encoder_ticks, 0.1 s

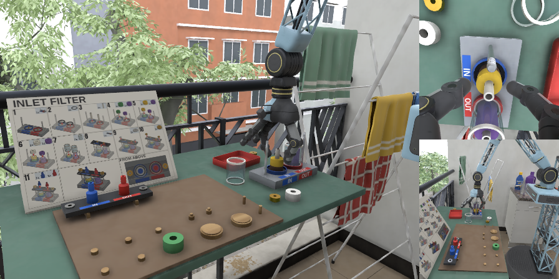R joints -4 41 1 117 -2 23 -1, 629 51 88, -1 0 -100, 99 14 -1, 52, tips 0 -39 176, 30 125 157, 0 37 178, -30 124 157. Torso joints 586. Base. Camera -64 698 386, 83 -48 -27, -50 -87 2
1997,2512,2059,3379,2024,2305,2038,52,0,-39,176,30,125,157,0,37,178,-30,124,157,586,0,0,2048

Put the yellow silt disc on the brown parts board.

1996,2527,2058,3378,2023,2288,2038,52,0,-39,176,30,124,157,0,37,178,-30,124,158,586,0,0,2048
